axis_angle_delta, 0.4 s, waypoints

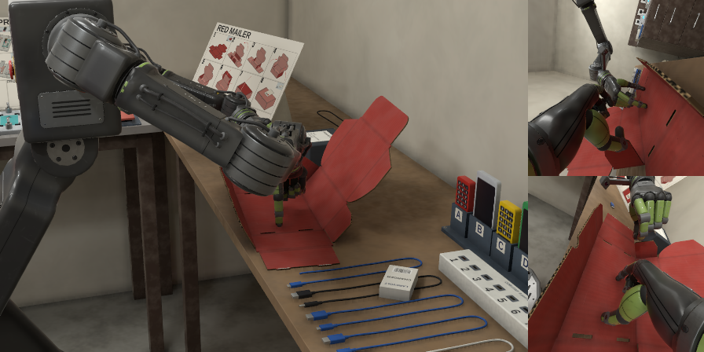R 426 -13 817, 0 1 -100, 33 94 1, 49, tips 15 2 124, 15 88 126, 6 44 73, -10 40 64, -21 39 58. L 452 100 879, 46 -65 -60, 40 76 -51, 27, tips 16 -17 107, 16 -76 107, 6 -44 74, -10 -40 66, -22 -39 59. Base. Camera -49 -1480 1471, 27 90 -35, 96 -29 -1

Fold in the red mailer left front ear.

right position: -0.3 -0.3 -1.5; rotation: -0.81 0.58 -0.11 0.8; gripper: 5.4; thumb: 0.0 -0.2 0.0; index: 0.0 0.6 0.0; middle: 0.0 0.0 -0.1; ring: 0.0 0.0 -0.1; little: 0.1 0.0 -0.1
left position: -1.5 2.9 1.3; rotation: 0.65 0.75 0.14 1.1; gripper: 3.4; thumb: -0.1 0.4 0.3; index: -0.1 -0.5 0.3; middle: 0.0 0.0 0.0; ring: 0.0 0.0 -0.1; little: 0.0 0.0 0.0
base: 0.0 0.0 0.0
